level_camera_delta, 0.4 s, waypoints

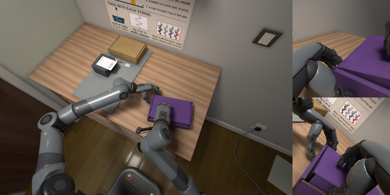R 54 685 247, 6 96 26, 23 -26 94, 49, tips 17 14 124, 26 79 125, 6 80 125, -15 79 121. L 25 741 365, 49 80 -35, -77 20 -61, 54, tips 16 -11 124, 27 -80 124, 6 -83 125, -16 -83 121. Base. Camera 1636, -3 89 45, 100 3 0

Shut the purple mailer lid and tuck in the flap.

R497508497480500505499t503506500i501505500m500505500r499505500 L503501502500501500495t500500500i499509500m500500500r500500500 B500500500
